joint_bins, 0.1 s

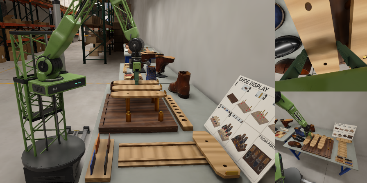R joints -19 32 123 0 25 -18, 668 208 132, 0 0 -100, 60 -80 0, 89. Torso joints 595. Base. Camera 1383 -893 467, -51 81 -29, 84 54 1

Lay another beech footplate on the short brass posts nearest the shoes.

128 130 129 128 125 128 190 128 128 128 128
